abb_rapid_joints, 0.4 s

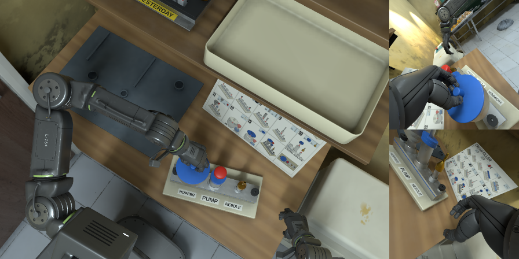R joints 119 87 -117 115 102 -56 -16, 453 -338 127, 0 0 -100, 77 64 0, 33, tips 13 17 104, 20 62 105, 5 62 105, -8 34 55, -18 32 50. L joints 117 37 -98 117 108 -50 8, 410 -8 221, 0 -1 -100, -30 96 0, 18, tips 13 -25 104, 20 -55 105, 5 -55 105, -8 -36 47, -18 -35 43. Torso joints 725. Base. Camera 182 -125 1251, 29 17 -94, 60 -79 5
T_ROB_R: MoveAbsJ [119.5,87.3,-116.7,114.6,101.8,-55.8,-15.5], vmax, fine, tool0;
T_ROB_R: g_MoveTo 32.7;
T_ROB_R: Set_thumb [13.0,16.5,104.2];
T_ROB_R: Set_index [19.7,61.6,105.2];
T_ROB_R: Set_middle [5.2,62.0,105.3];
T_ROB_R: Set_ring [-8.0,34.0,55.2];
T_ROB_R: Set_little [-17.6,32.5,49.7];
T_ROB_L: MoveAbsJ [116.8,36.7,-98.4,117.4,108.1,-50.3,7.6], vmax, fine, tool0;
T_ROB_L: g_MoveTo 17.8;
T_ROB_L: Set_thumb [12.6,-24.6,104.3];
T_ROB_L: Set_index [19.9,-55.2,105.3];
T_ROB_L: Set_middle [4.9,-54.8,105.2];
T_ROB_L: Set_ring [-8.4,-35.9,46.8];
T_ROB_L: Set_little [-18.3,-35.5,42.9];
Set_torso [724.9];
Set_base [0.0,0.0,0.0];

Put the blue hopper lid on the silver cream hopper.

T_ROB_R: MoveAbsJ [119.6,87.3,-116.6,114.7,101.7,-56.0,-15.4], vmax, fine, tool0;
T_ROB_R: g_MoveTo 32.9;
T_ROB_R: Set_thumb [13.7,16.0,104.1];
T_ROB_R: Set_index [19.9,61.9,105.2];
T_ROB_R: Set_middle [5.6,61.5,104.8];
T_ROB_R: Set_ring [-8.0,34.0,54.7];
T_ROB_R: Set_little [-17.4,32.4,49.7];
T_ROB_L: MoveAbsJ [119.8,40.6,-96.4,117.9,113.4,-54.0,4.3], vmax, fine, tool0;
T_ROB_L: g_MoveTo 31.4;
T_ROB_L: Set_thumb [12.5,-18.8,104.3];
T_ROB_L: Set_index [19.9,-60.8,105.3];
T_ROB_L: Set_middle [4.9,-61.1,105.3];
T_ROB_L: Set_ring [-8.4,-33.8,50.9];
T_ROB_L: Set_little [-17.9,-33.8,46.4];
